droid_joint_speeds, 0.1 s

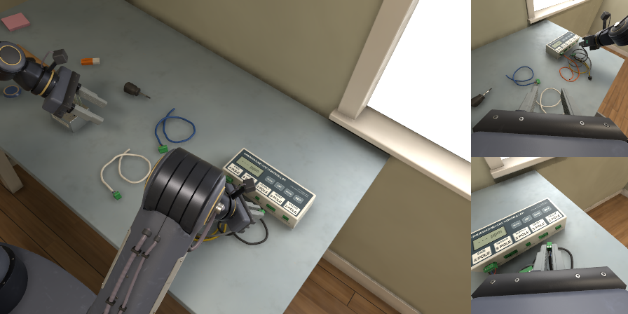R joints -19 45 -14 112 -111 39 -40, 559 -228 71, 62 -39 -68, -54 -84 0, 9. L joints 70 27 67 110 3 35 108, 485 206 217, 44 -63 -64, -82 -58 0, 46. Torso joints 498. Camera 53 -392 969, 55 27 -79, 55 -83 9

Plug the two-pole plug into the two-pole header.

[0.14, 0.03, 0.13, 0.09, -0.85, -0.15, 0.22, 1.00, 0.00, 0.00, 0.00, 0.00, 0.00, 0.00, 0.00, 0.58, 0.000]
